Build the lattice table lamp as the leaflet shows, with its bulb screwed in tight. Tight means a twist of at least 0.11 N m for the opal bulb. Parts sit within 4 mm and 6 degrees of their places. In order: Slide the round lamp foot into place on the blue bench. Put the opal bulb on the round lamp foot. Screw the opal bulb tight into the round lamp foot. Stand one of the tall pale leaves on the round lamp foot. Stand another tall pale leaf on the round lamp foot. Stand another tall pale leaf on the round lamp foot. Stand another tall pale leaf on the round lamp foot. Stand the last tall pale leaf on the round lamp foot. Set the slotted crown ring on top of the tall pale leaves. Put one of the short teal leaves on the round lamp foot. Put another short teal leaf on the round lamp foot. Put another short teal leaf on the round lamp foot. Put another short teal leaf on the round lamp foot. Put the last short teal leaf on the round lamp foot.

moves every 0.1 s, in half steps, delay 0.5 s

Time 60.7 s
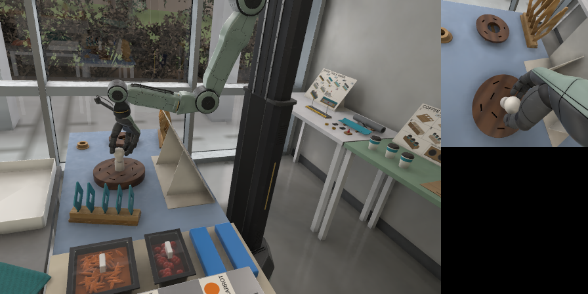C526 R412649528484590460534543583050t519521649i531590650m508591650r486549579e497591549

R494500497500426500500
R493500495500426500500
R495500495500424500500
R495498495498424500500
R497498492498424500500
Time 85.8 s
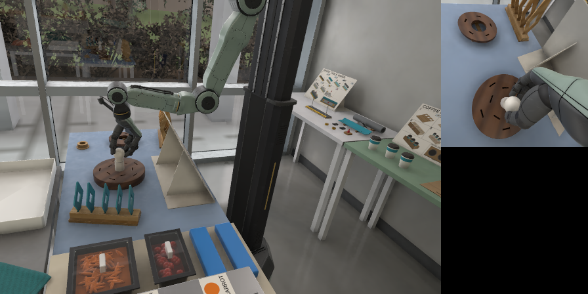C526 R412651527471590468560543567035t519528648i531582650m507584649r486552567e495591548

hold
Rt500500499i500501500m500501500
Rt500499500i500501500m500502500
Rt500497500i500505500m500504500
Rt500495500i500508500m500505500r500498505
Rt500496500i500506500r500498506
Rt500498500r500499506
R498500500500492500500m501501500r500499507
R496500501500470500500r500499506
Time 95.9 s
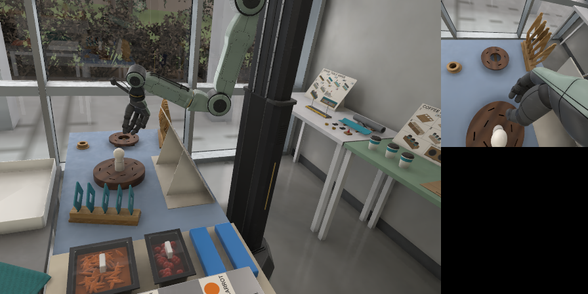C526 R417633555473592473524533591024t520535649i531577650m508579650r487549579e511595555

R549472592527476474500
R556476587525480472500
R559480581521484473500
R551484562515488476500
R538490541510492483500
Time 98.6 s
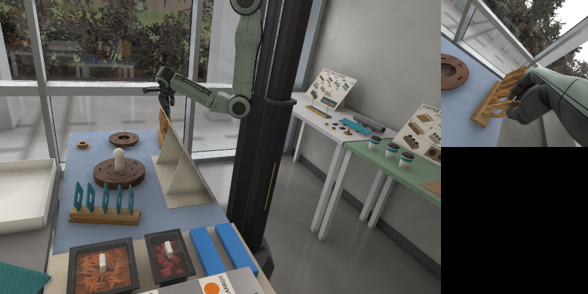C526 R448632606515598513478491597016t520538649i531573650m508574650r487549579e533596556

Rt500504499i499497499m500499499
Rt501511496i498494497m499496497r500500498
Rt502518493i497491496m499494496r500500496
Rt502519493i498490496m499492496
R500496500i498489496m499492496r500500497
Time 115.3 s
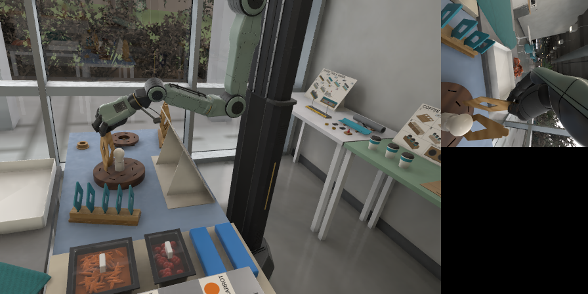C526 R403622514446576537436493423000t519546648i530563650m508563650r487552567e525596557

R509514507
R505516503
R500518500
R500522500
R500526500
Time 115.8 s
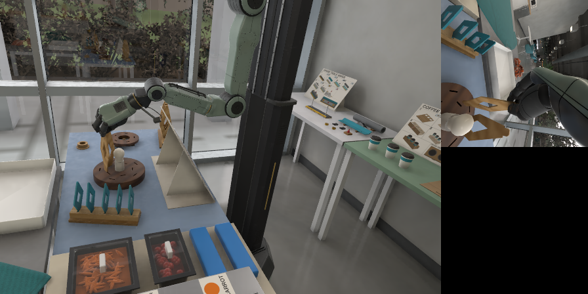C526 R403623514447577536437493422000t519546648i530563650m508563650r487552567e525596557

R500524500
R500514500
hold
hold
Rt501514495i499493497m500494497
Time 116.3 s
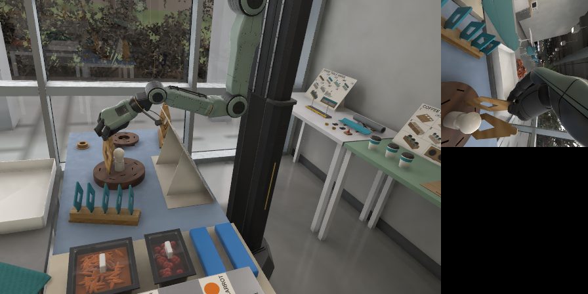C526 R404628515448578535438494422000t519546648i530563650m508563650r487552567e526596558

Rt500505499i500498499m500498499
Rt500499500i500501500m500501500
hold
Rt500499500i499501500m500501500
hold
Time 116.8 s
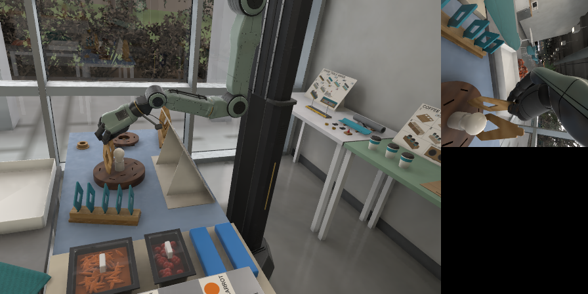C526 R404631515448578535438494422000t519546648i531563650m508563650r487552567e527596558

Rt500498500i500503500m500503500
Rt500493500i500508500m500508500r500498503
Rt501492500i500509500m500509500r500497507
Rt501495500i500507500r500497508
Rt500499500r500498508
Rt500501500
Rr500500503
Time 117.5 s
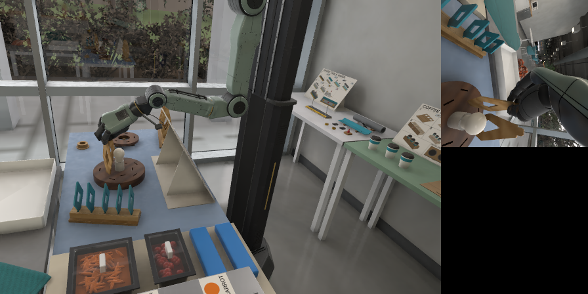C526 R404631515448578535438494422005t519542649i530566650m508567650r487552568e527596558

Rt500501500r500500502
R502500498
R514494486
R529486476
R533484475
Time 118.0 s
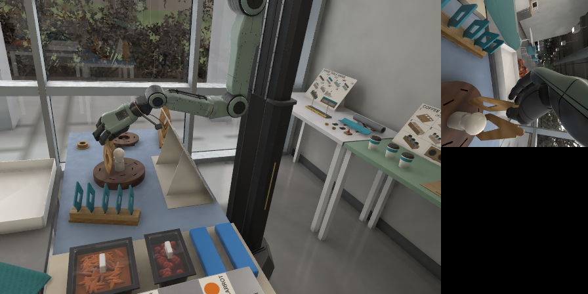C526 R404631515448578535438494422019t519537649i530575650m508575650r487548578e527596558

R530488482500502498500
R528488500503508495500
R529486518509516491500
R529482536511526490500
R530478555511534490500
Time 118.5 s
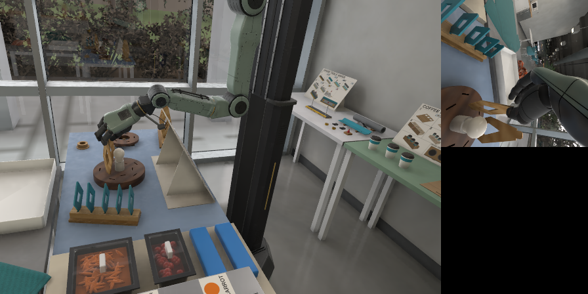C526 R409629511448578535438494422018t519537649i530575650m508575650r487548580e529596559

R517482578509544491500
R499486599507552493500
R489490611505556495500
R487494613504558497500
R489496614504556499500
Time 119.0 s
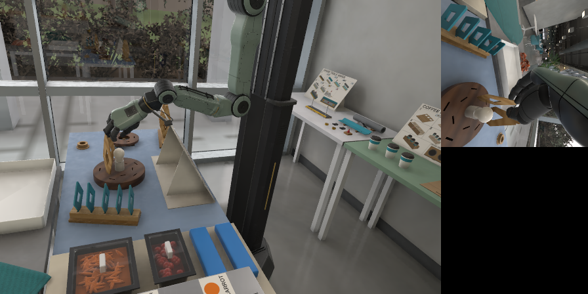C526 R418624519461578549425503434018t519537649i530575650m508575650r487548580e530596560

R493496614504556501500
R498498617503556504500
R500496617503554506500
R504498619505554505500
R510498618505556505500
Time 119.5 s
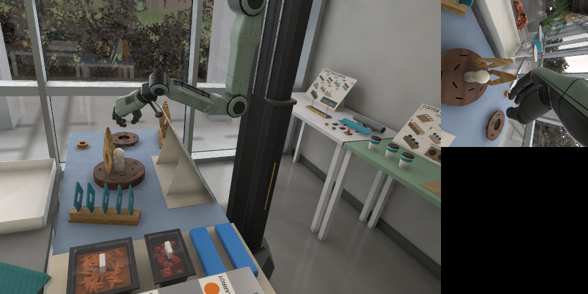C526 R418622549494577563402508480018t519537649i530575650m508575650r487548580e525596557

R514496617505556505500
R516496617505556505500
R520496616507556505500
R522496616507558505500
R524496618507558505500
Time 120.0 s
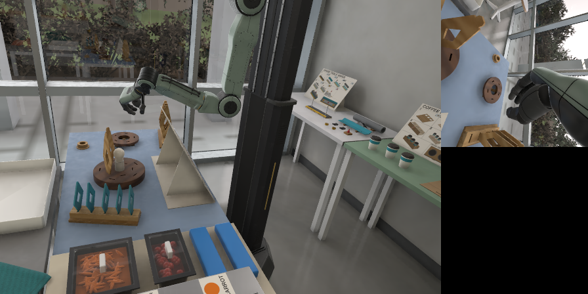C526 R420621578521577560404504527018t519537649i530575650m508575650r487548580e520596556

R526494618509556505500
R526492616508554503500
R525490608508552503500
R520492584506540501500
R514494559504526501500
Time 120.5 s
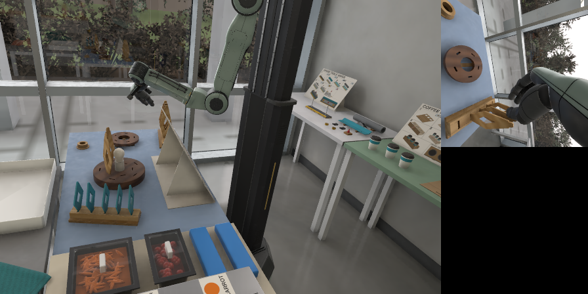C526 R426621609546577544432498574018t519537649i530575650m508575650r487548580e508594558

R506496531504512501500
hold
hold
hold
R506518501t500499500
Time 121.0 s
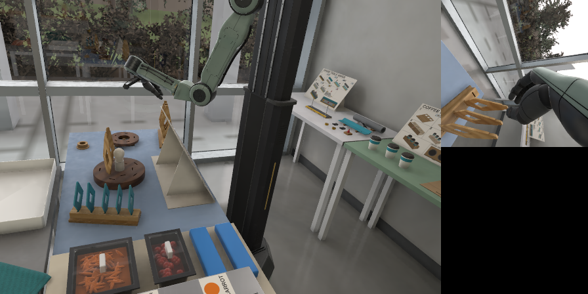C526 R434619636560577523474492596018t519537649i530575650m508575650r487548580e491589568

R515536504
R519544505
R519546504
R517542504
R514532502
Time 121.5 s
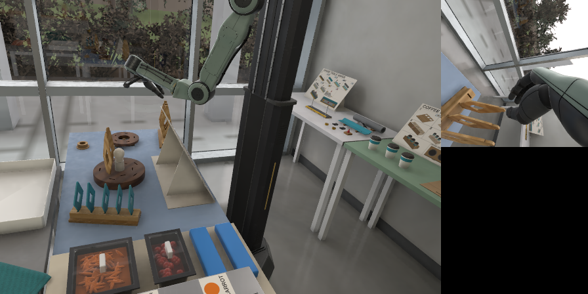C526 R434620638560576523475491596018t519537649i530575650m508575650r487548580e492589569

R508518501
hold
hold
hold
hold
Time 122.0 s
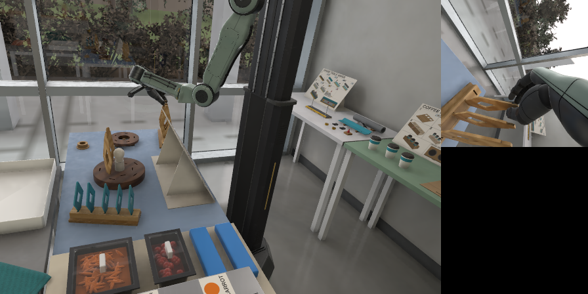C526 R439631639560576523475491596019t519537649i530575650m508575650r487548580e496591568

Rt500504500i500496500m500496500
R500500500t500505500i500494500m500494500
Rt500505500i500494500
Rt500505500i500494500m500494500
Rt500505500i500494500m500494500
Rt500505500i500494500m500494500
Rt500505500m500495500
Rt501505498i500497498m499498498
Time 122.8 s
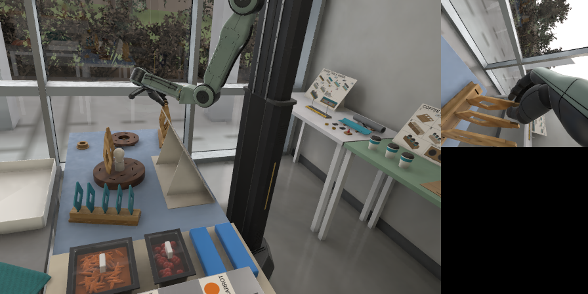C526 R439632639560576523475491596011t519540649i530570650m508571650r487548580e497591568

Rt501512495i499495497m499495496r500500497
Rt502519493i498492496m499492495r500500496
R500490500t502519493i498491497
R500474500m499491496r500500496
R500464498t502517494
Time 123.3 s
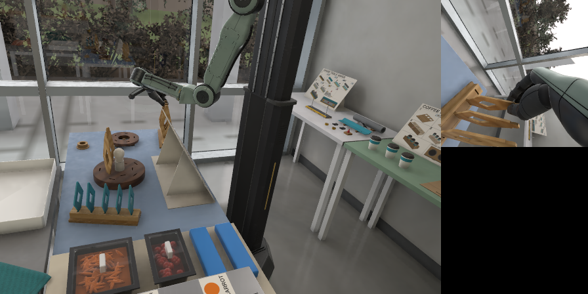C526 R439632639560576523475491596001t519544650i531564651m509564651r487548580e497591568

R502462498r500500497
R500472498i497491496r500501497
R500488500500502498500
Rr500501497
R500500500
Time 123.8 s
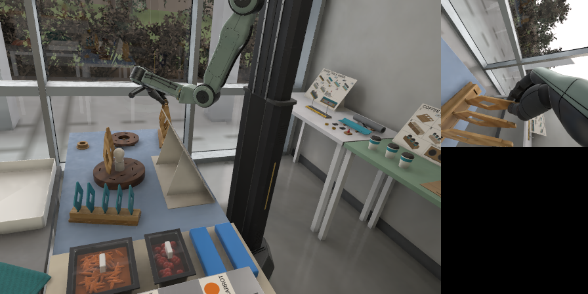C526 R439628639560576523475491596000t519546648i531564650m508564650r487548575e497591568

Rr500501497
R490496497498492500500
R473492496494482497500
R450488491491468495500r500502499
R429484483487454494500
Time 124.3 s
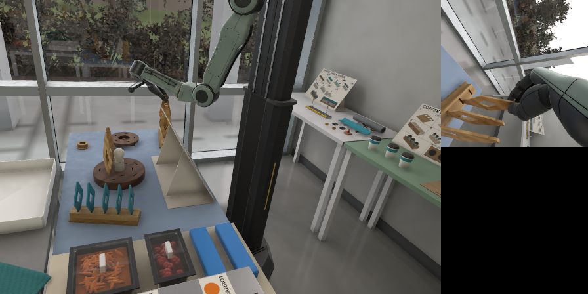C526 R439623639561576523475491596000t519546648i530564650m508564650r487549570e496591568

R420482475485444492500
R421484466487442492500
R424490460487442492500
R427494451487440494500
R430496445487440494500
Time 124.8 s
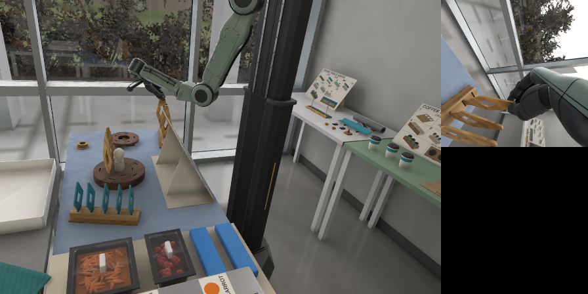C526 R433622638559576528462495592000t519546648i530564650m508564650r487551568e495591568

R433502438487440494500
R436504430487440496500
R443506423488440498500
R448506416488440500500
R454508411488440500500
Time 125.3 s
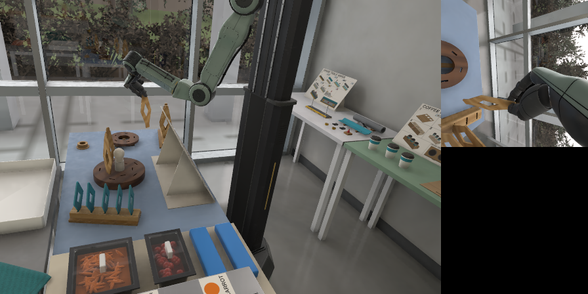C526 R411618629545576547419511558000t519546648i530564650m508564650r487552567e492590566

R457508403488440502500
R462508398486440504500
R470508395487440506500
R477506392485442508500
R487504389485444508500
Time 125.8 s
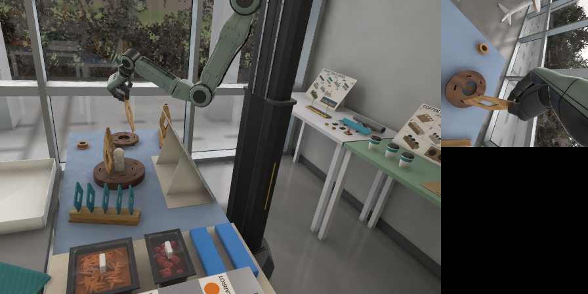C526 R392619609518580557402519504000t519546648i530564650m508564650r487552567e492590564

R493500388483446510500
R497496387482448513500
R503492389482448517500
R511488391482450519500
R518482393482450519500
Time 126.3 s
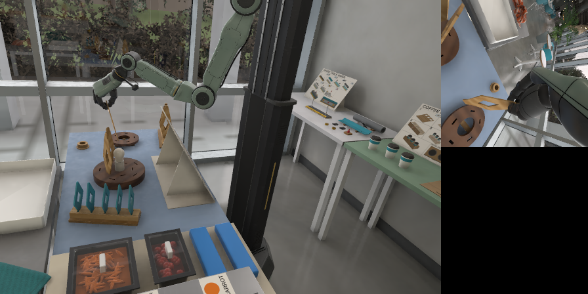C526 R381622577480586547418512444000t519546648i530564650m508564650r487552567e496591561

R524476394483450521500
R530472397483452523500
R537470402483454524500
R548468407483452524500
R559472415487450524500
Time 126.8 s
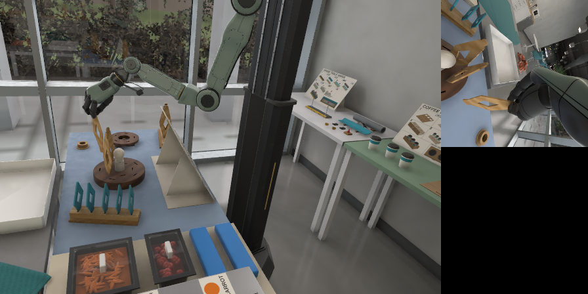C526 R380619545451585518454492411000t519546648i530564650m508564650r487552567e501593559

R569482428493452523500
R574502452500454516500
R578524477513458506500
R579538499522462497500
R581546513525464493500
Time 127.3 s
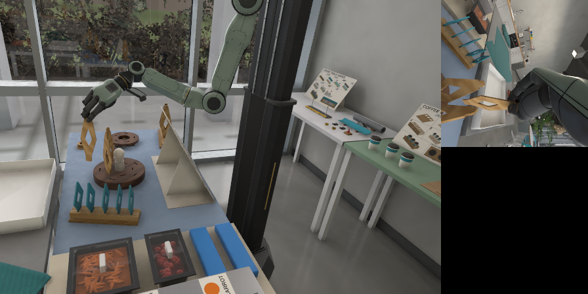C526 R388611519434574484496476403000t519546648i530564650m508564650r487552567e506594558

R571544519525470493500
R553532519519478493500
R529522520511486494500
R507518523505492495500
R499512520503496495500
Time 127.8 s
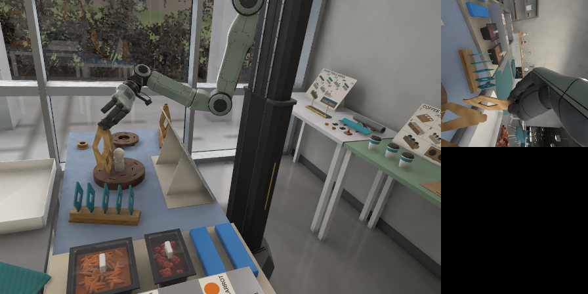C526 R410614508439570461541486410000t519546648i530564650m508564650r487552567e513595557

R497504510
Rt501518494m500492496
hold
hold
R499506504502500500500
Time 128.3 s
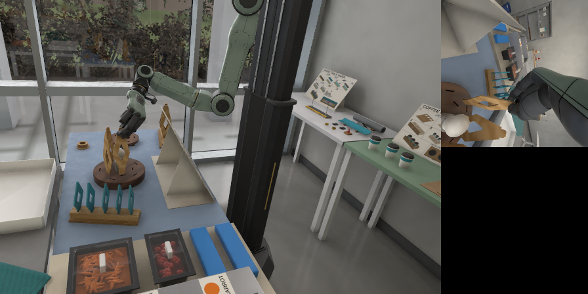C526 R420622513448576461554495416000t519546648i530564650m508564650r487552567e514595558

R497514508
R497516506
R500516502
R502518500
R502522500
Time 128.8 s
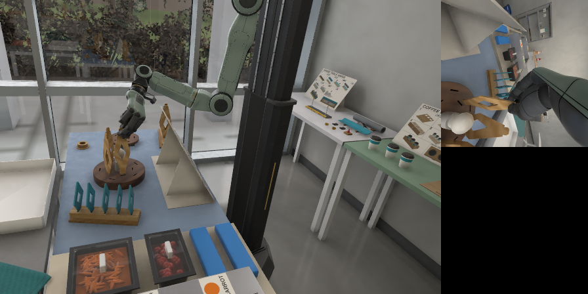C526 R420622514449577462554495416000t519546648i530564650m509564650r487552567e513595558

R500524500
R500522500
R500514500
hold
hold
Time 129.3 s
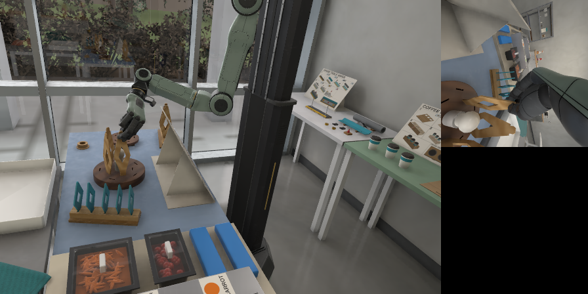C526 R420627515449577462554495416000t519546648i530564650m509564650r487552567e513595558

hold
Rt501509497i499496498m499496498
Rt501500500i500499500m500499500
Rt500499500i500501500m500501500
hold
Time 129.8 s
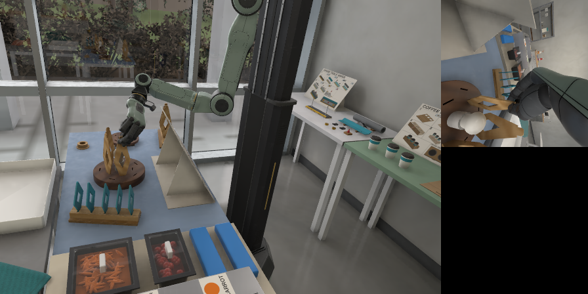C526 R420631515449577462554495416000t519546648i530564650m509564650r487552567e514595558

Rt499500500i500501500m500501500
Rt500499500i500501500m500501500
Rt500495500i500505500m500505500r500500501
Rt500491499i500509499m500509499r500498505
Rt500494500i500508500r500499506
Rt500498500m500505500r500499506
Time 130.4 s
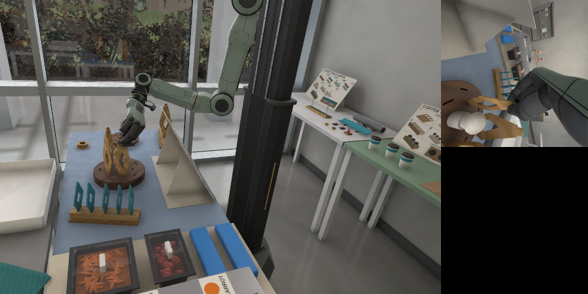C526 R420631515449577462554495416002t519544649i530565650m509566650r487552567e514595558

Rr500499506
Rr500498505
Ri501500500r500498505
hold
R507490505
